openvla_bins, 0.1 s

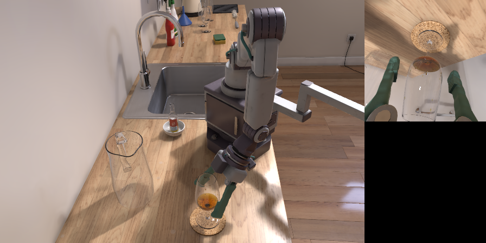R 68 195 797, -49 81 33, 33 52 -79, 100. Camera 718, -6 -81 -58

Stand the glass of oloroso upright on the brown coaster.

132 121 125 128 128 128 255
